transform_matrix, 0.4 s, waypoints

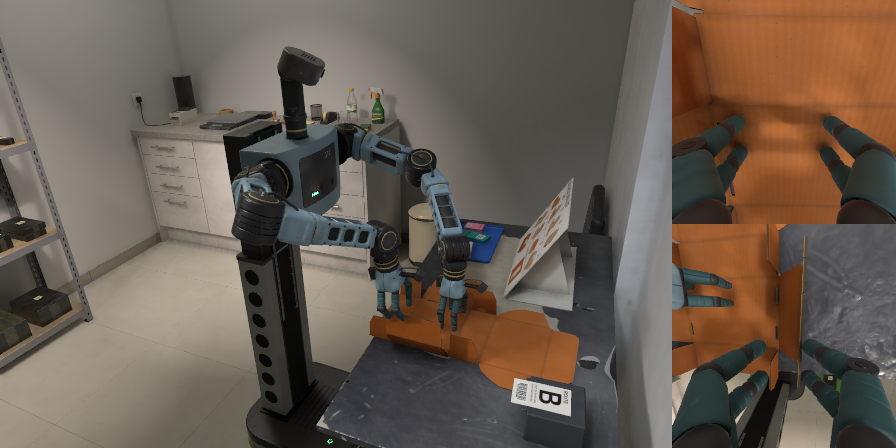R 424 -174 147, 12 18 -98, 3 -98 -18, 35, tips 19 -25 131, 19 26 131, -19 26 131, -19 -26 131. L 509 24 17, 0 0 -100, 0 -100 0, 78, tips 18 47 131, 19 -47 131, -19 -48 131, -19 48 131. Base. Camera 829 -1134 856, -47 78 -41, 87 48 -7
right matrix: 0.992 0.026 0.119 0.424 0.004 -0.983 0.182 -0.174 0.122 -0.180 -0.976 0.147; gripper: 0.035; thumb: 0.019 -0.025 0.131; index: 0.019 0.026 0.131; middle: -0.019 0.026 0.131; ring: -0.019 -0.026 0.131
left matrix: 1.000 0.004 0.002 0.509 0.004 -1.000 0.000 0.024 0.002 0.000 -1.000 0.017; gripper: 0.078; thumb: 0.018 0.047 0.131; index: 0.019 -0.047 0.131; middle: -0.019 -0.048 0.131; ring: -0.019 0.048 0.131
base: 0.000 0.000 0.000

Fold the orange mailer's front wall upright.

right matrix: 0.886 0.001 0.463 0.352 0.004 -1.000 -0.005 -0.141 0.463 0.006 -0.886 0.109; gripper: 0.034; index: 0.019 0.025 0.131
left matrix: 1.000 0.004 0.001 0.509 0.004 -1.000 0.001 0.025 0.001 -0.001 -1.000 0.010; gripper: 0.081; thumb: 0.019 0.050 0.131; ring: -0.019 0.047 0.131
